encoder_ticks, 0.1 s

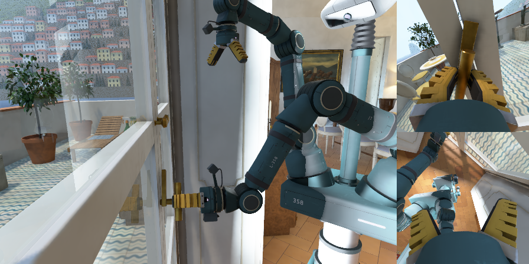R joints 37 -17 25 87 -13 104 -17, 311 -345 1459, 0 0 -100, 0 -100 0, 87. L joints -51 73 -20 92 -3 -59 -24, 598 -310 1080, 71 -71 0, -62 -62 -49, 17. Torso joints 188. Camera 989 119 1391, -73 -65 -20, -66 75 -2
2471,1850,2332,3040,1904,3228,1860,87,1466,2873,1825,3089,2013,1375,1779,17,188

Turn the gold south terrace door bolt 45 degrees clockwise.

2471,1850,2332,3042,1904,3227,1861,87,1420,2894,1760,3088,2030,1369,1697,1,189
